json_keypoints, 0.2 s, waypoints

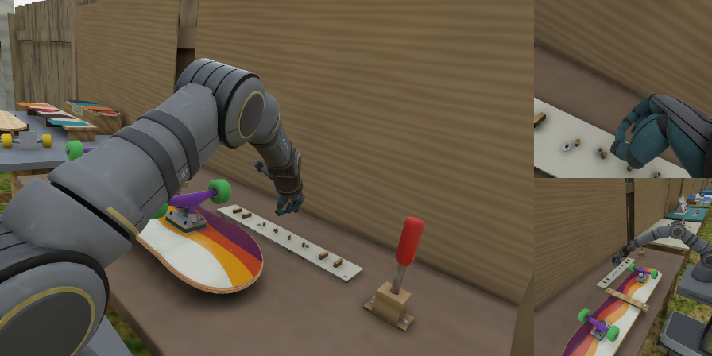R 655 221 59, 4 35 -94, 99 -11 0, 0, tips 14 32 90, 16 42 91, 6 37 57. Base. Camera 35 -251 377, 72 64 -28, 68 -72 14
{"arm": {"points": [651.0, 179.3, 171.1, 645.5, 221.9, 58.6, 665.3, 219.6, 58.6], "thumb": [14.4, 32.3, 90.1], "index": [16.2, 41.8, 91.0], "middle": [5.6, 37.2, 56.7]}, "base": [0.0, 0.0, 0.000]}

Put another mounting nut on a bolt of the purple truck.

{"arm": {"points": [650.5, 178.8, 149.5, 645.2, 221.3, 36.9, 665.1, 219.0, 36.9], "thumb": [14.8, 33.7, 89.6], "index": [16.3, 40.8, 90.7], "middle": [5.6, 37.4, 56.6]}, "base": [0.1, -0.2, 0.000]}
